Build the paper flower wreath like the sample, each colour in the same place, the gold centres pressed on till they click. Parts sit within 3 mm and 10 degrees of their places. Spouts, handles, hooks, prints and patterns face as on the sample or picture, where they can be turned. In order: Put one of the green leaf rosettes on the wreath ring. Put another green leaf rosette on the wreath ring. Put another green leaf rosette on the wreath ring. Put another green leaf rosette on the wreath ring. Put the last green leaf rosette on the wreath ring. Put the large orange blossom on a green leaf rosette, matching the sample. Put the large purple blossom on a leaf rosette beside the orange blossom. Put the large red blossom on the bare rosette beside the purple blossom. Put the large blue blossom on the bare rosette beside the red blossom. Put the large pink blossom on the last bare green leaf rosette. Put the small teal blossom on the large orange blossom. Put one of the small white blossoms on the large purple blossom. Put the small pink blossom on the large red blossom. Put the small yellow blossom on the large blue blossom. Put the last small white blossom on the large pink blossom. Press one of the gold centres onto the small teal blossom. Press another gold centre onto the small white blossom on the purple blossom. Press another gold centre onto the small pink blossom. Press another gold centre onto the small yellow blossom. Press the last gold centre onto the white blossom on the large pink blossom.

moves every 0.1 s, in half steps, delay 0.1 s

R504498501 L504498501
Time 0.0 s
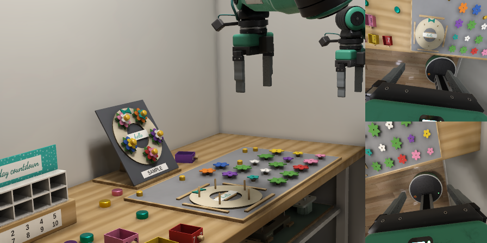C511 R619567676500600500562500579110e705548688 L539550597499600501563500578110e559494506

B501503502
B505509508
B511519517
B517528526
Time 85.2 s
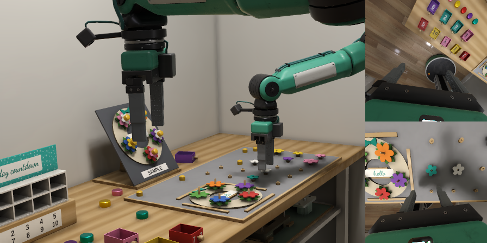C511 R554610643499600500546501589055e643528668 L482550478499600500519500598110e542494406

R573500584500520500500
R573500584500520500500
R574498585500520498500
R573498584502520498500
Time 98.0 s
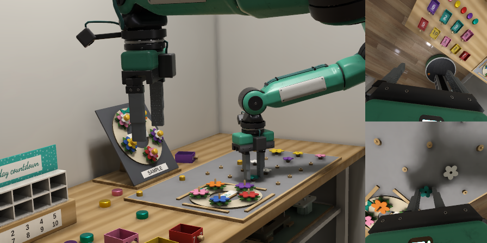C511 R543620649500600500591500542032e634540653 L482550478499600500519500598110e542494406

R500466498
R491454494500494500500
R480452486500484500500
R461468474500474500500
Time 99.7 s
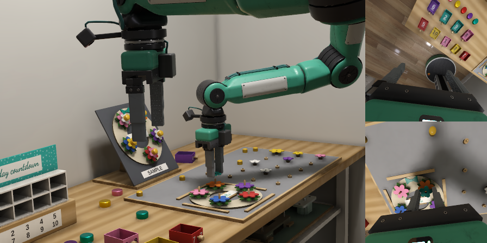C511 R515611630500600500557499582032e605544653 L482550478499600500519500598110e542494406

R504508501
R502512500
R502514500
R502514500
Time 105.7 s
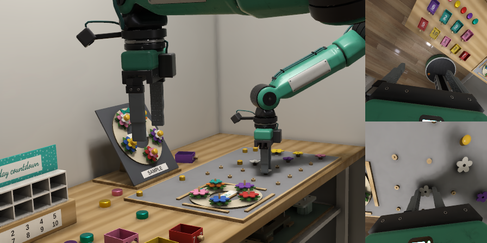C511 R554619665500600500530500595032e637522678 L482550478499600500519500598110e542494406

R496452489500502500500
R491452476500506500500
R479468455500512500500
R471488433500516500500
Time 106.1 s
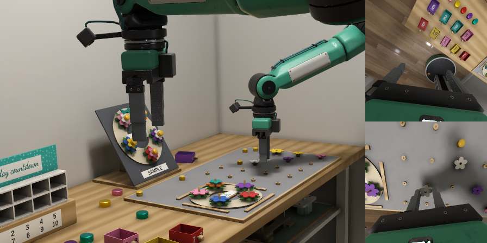C511 R552610660500600500534500594032e637521678 L482550478499600500519500598110e542494406

R462498415500516498500
R458498408500516500500
R457498403500516500500
R458500406500516500500
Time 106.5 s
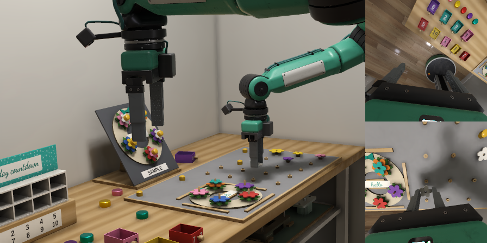C511 R543610642501600500545500589032e630533667 L482550478499600500519500598110e542494406

R462502415500516500500
R468504428500516500500
R476504448500512502500
R485504464500508502500
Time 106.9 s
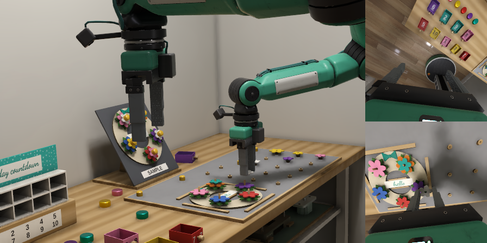C511 R536611626501600500554500584032e623542656 L482550478499600500519500598110e542494406

hold
R500498498500502500500
hold
R502500500
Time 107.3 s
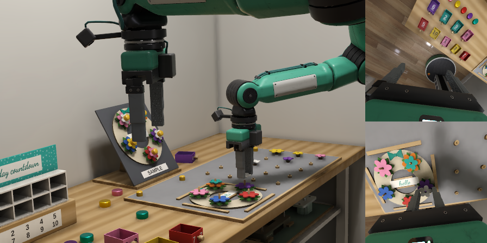C511 R535611624500600500556500583032e623543654 L482550478499600500519500598110e542494406

hold
R502504500
R502506500
R502510500
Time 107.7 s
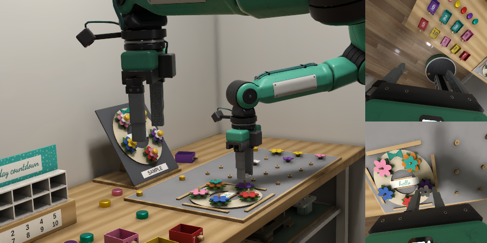C511 R535612624500600500556500583032e623543654 L482550478499600500519500598110e542494406

R502512500
R502516500
R502516500
R502514502
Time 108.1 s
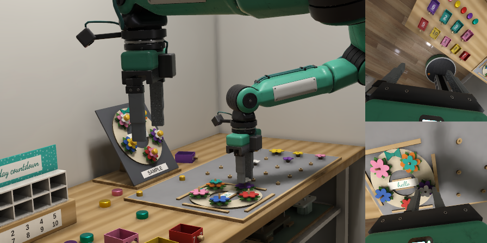C511 R535615624500600500556500583032e622543653 L482550478499600500519500598110e542494406

R502510502
hold
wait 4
R504500501
hold
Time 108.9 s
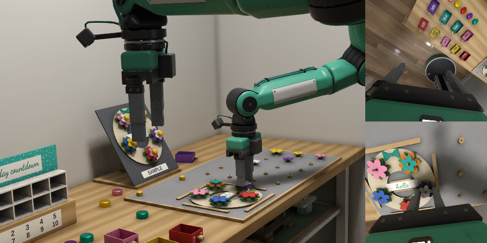C511 R535617624500600500556500583032e622544652 L482550478499600500519500598110e542494406

hold
hold
R502500502500500500510
R502500502500500500507
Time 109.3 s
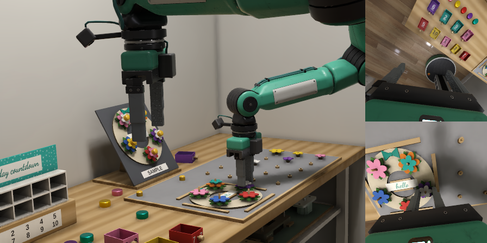C511 R535617624500600500556500583041e622543652 L482550478499600500519500598110e542494406

hold
R502498500
hold
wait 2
R502480500
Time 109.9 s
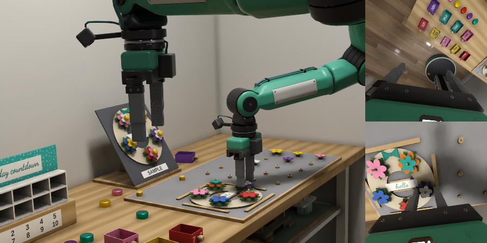C511 R535617624500600500556500583039e622543652 L482550478499600500519500598110e542494406

R504462503
R510462512500504500500
R520474522500506500504
R537486540500510500500
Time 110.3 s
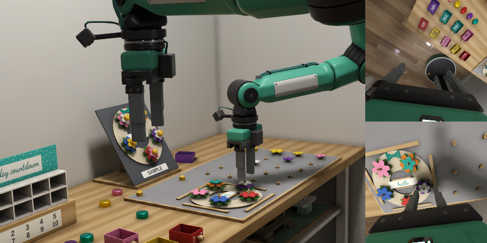C511 R537610626500600500558500582040e625542655 L482550478499600500519500598110e542494406

R551494558500514500500e550470537
R565500573500514502500
R571500580500514502500
R574500585500516500500
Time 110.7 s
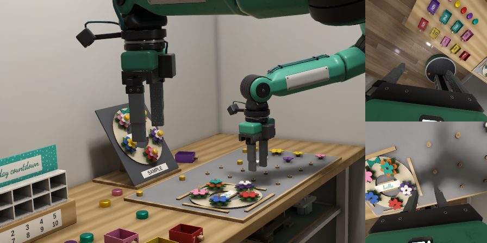C511 R549610640500600500566500575043e638534663 L482550478499600500519500598110e542494406

R571498582500516500500
R573498582500514500500
R573498582500514500500
R574500585502516500500
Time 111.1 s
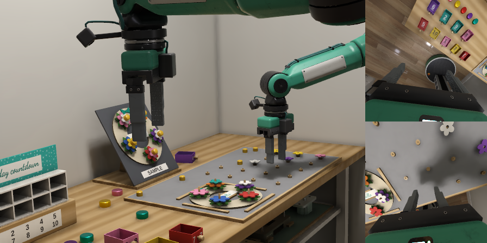C511 R564610657500600500574501568043e651522670 L482550478499600500519500598110e542494406

R573500582502516500500
R573500580500514500500
R573498582500514500500
R573498582500514500500
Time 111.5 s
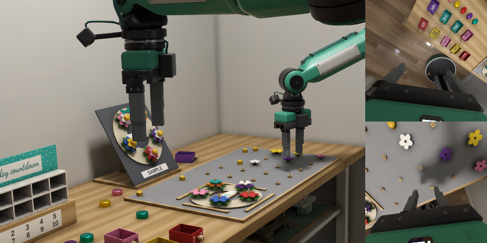C511 R579610674499600500580501559043e661510674 L482550478499600500519500598110e542494406

R573498580500514500500
R573500582502516498500
R573502582502516498500
R567514573502514500500
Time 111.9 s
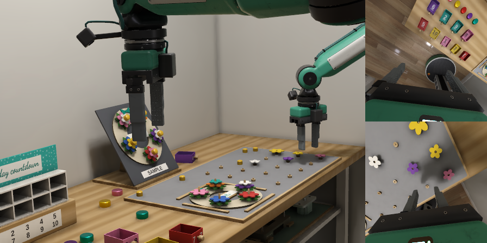C511 R593610691500600500587500550043e668501676 L482550478499600500519500598110e542494406

R559524563500514500500
R542526545500512500500
R527518530502508500500
R514510513
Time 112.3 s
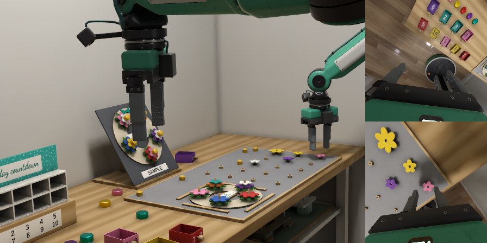C511 R603615702499600500590501543043e670500675 L482550478499600500519500598110e542494406

hold
R500500498500500500500
hold
R502500498
R501508496
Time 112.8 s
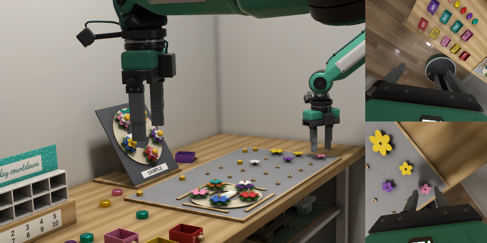C511 R603616702500600500591500542043e669500675 L482550478499600500519500598110e542494406

R501518494498500500500
R501520496
R502518498
R500512498
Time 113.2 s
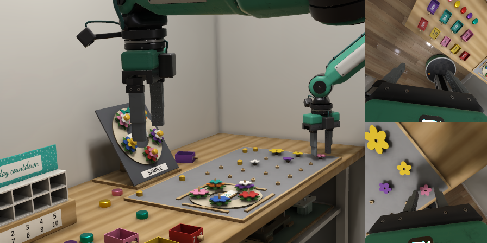C511 R603619702500600499591501542043e668503674 L482550478499600500519500598110e542494406

hold
hold
R502498500500500500486
hold
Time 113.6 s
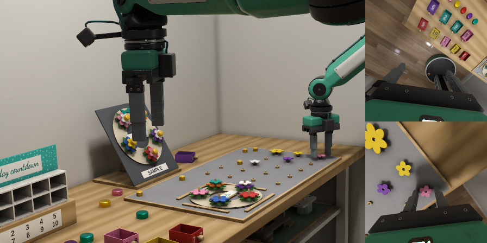C511 R603620702500600499591500542040e668504674 L482550478499600500519500598110e542494406

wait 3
R502500498500500500496
hold
hold
R500482498
R501466496
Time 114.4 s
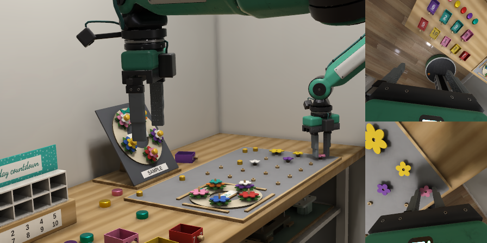C511 R603619702500600499591500542032e668503674 L482550478499600500519500598110e542494406

R494452489502498500500
R485452474500496500500
R468466455500492500500
R458488436500488500500
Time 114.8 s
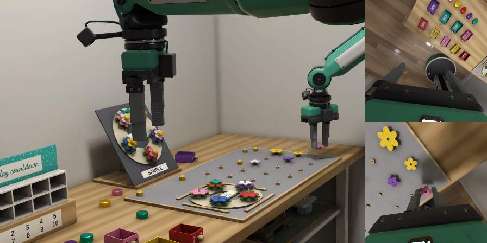C511 R600611697500600500589500545032e670498676 L483550478499600500519500598110e542494406

R445498419500486500500e482526498
R439500410500486500500
R436500405500486502500
R438500404500486502500
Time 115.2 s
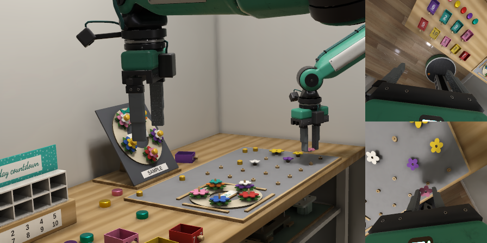C511 R587611679500600500584500554032e666506674 L482550478499600500519500598110e542494406

R438498406500486500500
R438498406498486500500
R438498406498486500500
R437500407500486500500
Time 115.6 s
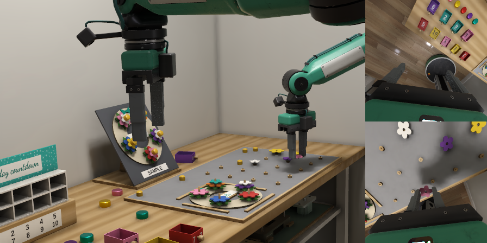C511 R574610660500600500578500562032e659517669 L482550478499600500519500598110e542494406

R436500405500486500500
R438500406500488502500
R438498406500488502500
R438498406500486500500
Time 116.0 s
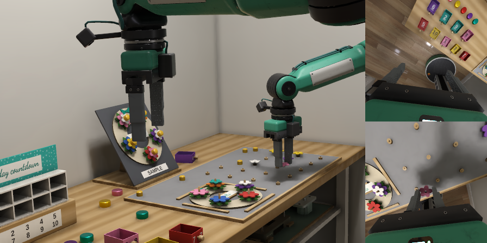C511 R561611640500600501572500569032e648530661 L482550478499600500519500598110e542494406

R437498407500486500500
R439500408498486500500e431548457
R437500407498486500500e428546455
R439500410500486500500e427544450
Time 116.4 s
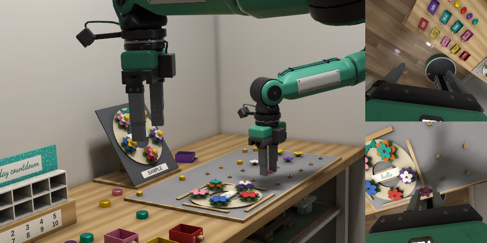C511 R547610621500600500565499576032e634541652 L482550478499600500519500598110e542494406

R444502415500486502500e432538451
R452502427500486502500
R468502448500490500500
R480502469500494500500
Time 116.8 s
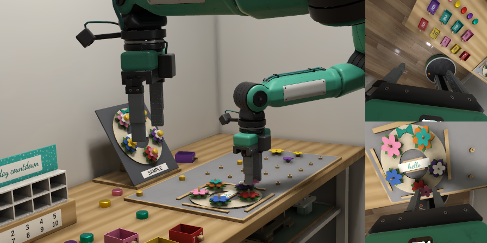C511 R537611606500600501557499582032e622547643 L482550478499600500519500598110e542494406

R493502486
hold
hold
hold
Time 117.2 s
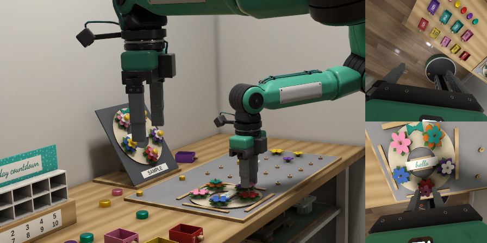C511 R535611604500600501557499583032e620548642 L482550478499600500519500598110e542494406

R503500505498500500500
R503502505498498502500
R503504505
R502504502
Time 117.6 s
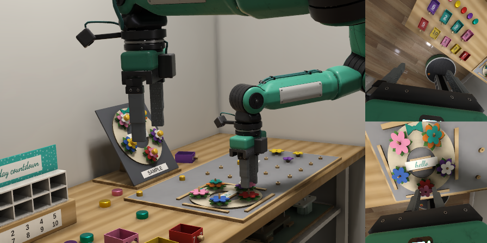C511 R535612604500600500556500583032e621548643 L482550478499600500519500598110e542494406

R502508502
R502510502
R502514502
R502516502
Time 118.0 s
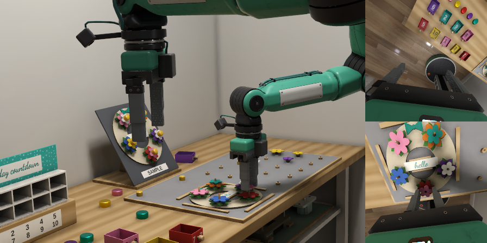C511 R535614605500600500556501583032e621548642 L482550478499600500519500598110e542494406

R502514502
R502510500
hold
R502502500
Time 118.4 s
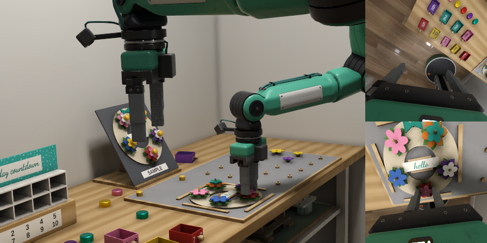C511 R535617605500600500556500583032e621548642 L482550478499600500519500598110e542494406

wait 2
R504500503500500500510
R504500503500500500507
hold
R502498500
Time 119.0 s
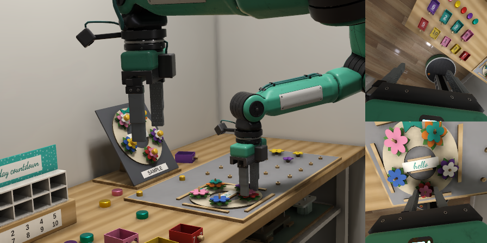C511 R535617605500600500556500583042e621548642 L482550478499600500519500598110e542494406

hold
hold
hold
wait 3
R502480502
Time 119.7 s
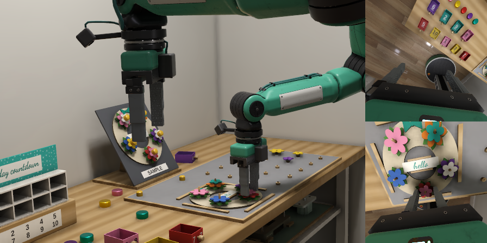C511 R535617605500600500556500583039e621548642 L482550478499600500519500598110e542494406

R502462502
R507462514500502500500
R515476528500504500504
R526488552500508500500
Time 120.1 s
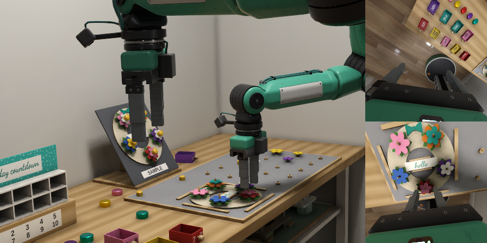C511 R536611606500600500557500582039e623547644 L482550478499600500519500598110e542494406

R536496575500508500500
R545500591498510500500
R549500600500510500500
R550500604500510500500e551454561
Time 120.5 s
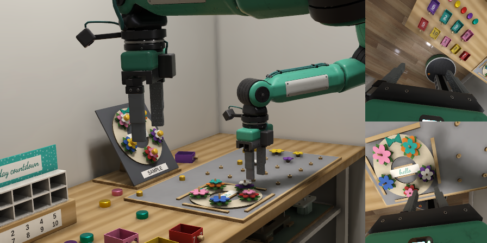C511 R543610622500600499562501579043e633541654 L482550478499600500519500598110e542494406

R550498606500510500500
R550498606500510500500
R550500604500510500500
R552500605502508500500
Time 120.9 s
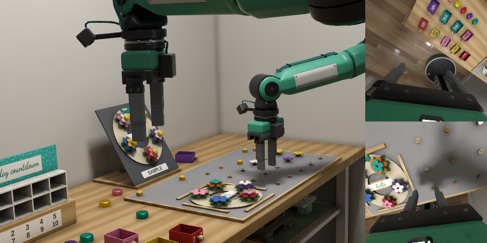C511 R554610643500600499567501574043e643530665 L482550478499600500519500598110e542494406

R552500607502510500500
R552498605500510500500
R552498605500510500500
R550500604500508498500
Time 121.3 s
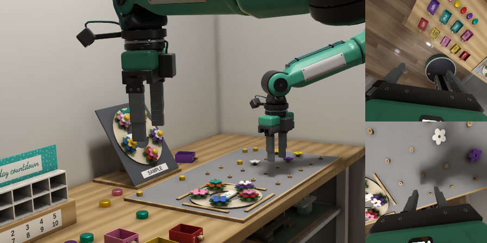C511 R564610665500600499572501569043e651518674 L482550478499600500519500598110e542494406

R552500605500510498500
R550498604500510500500
R550498602502510500500
R550498604502510500500
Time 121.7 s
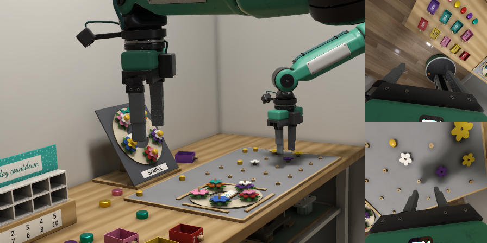C511 R574610686500600499577501564043e656509679 L482550478499600500519500598110e542494406

R550502602502510500500
R548512594500510500500
R543524580500508500500
R529524559502506500500
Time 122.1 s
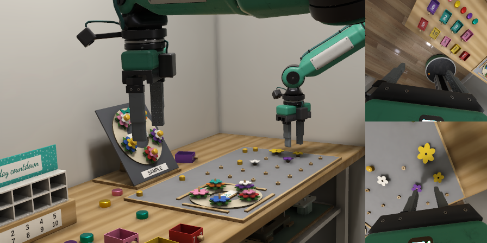C511 R584612707500600499581501558043e657505682 L482550478499600500519500598110e542494406

R517518536502506498500
R509510514
hold
hold
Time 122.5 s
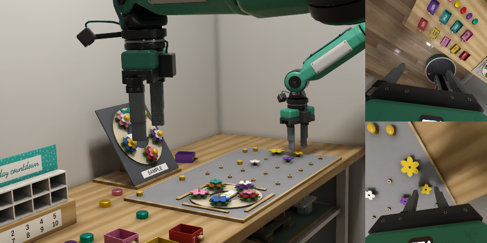C511 R587615714500600500583500556043e656506682 L482550478499600500519500598110e542494406

R502498498
hold
hold
R503508496500498500500
R503518495
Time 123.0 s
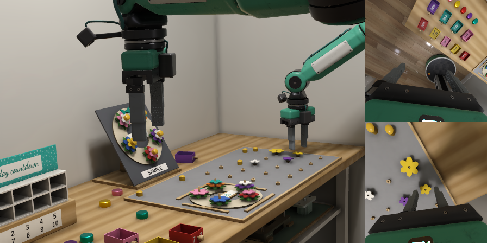C511 R587616713500600500583500556043e656506681 L482550478499600500519500598110e542494406

R501520494500498502500
R501516496
R502510498
hold
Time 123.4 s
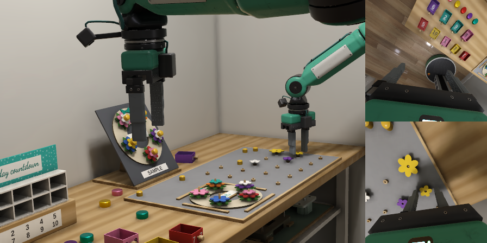C511 R587620713500600499582501557043e655509680 L482550478499600500519500598110e542494406

hold
R500498500500500500486
hold
hold
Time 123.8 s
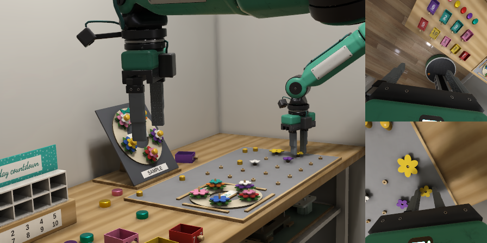C511 R587620713500600499582501557032e654509680 L482550478499600500519500598110e542494406

hold
R502500498500500500496
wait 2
R502482498
R501466496
R494452489500498500500
R485452472500496500500
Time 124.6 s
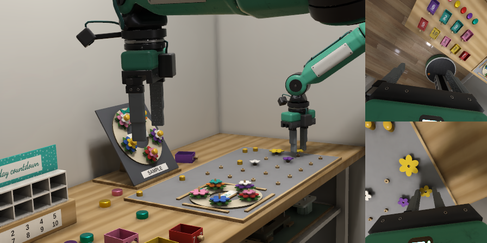C511 R587616712500600500582501557032e657505682 L482550478499600500519500598110e542494406

R471466451500494500500
R459486430500492500500
R449498412500492500500
R442498404500492500500
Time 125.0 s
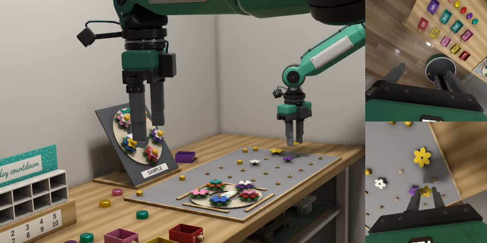C511 R580610701500600500579500561032e656506681 L482550478499600500519500598110e542494406

R439498398500492502500
R439500398500492502500
R441500398500492500500
R441498398500490500500
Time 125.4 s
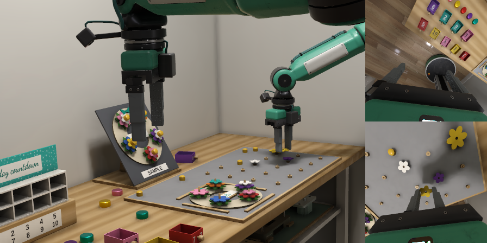C511 R567610681500600500576500565032e651516677 L482550478499600500519500598110e542494406

R441498400498490500500
R441500400498492502500
R441500400500492502500
R441498400500492500500
